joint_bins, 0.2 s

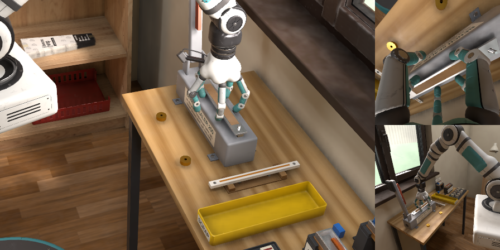R joints 16 40 101 0 39 -1, 581 -145 97, 0 0 -100, 97 -25 0, 86, tips 0 -51 147, 49 -16 146, 30 41 147, -30 41 146, -48 -16 147. Torso joints 679. Base. Camera -294 -1063 1051, 50 59 -63, 80 -60 7

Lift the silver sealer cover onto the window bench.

128 128 128 128 128 128 125 128 128 128 128 128 128 128 128 128 128 128 128 128 128 128 128 128 128 128
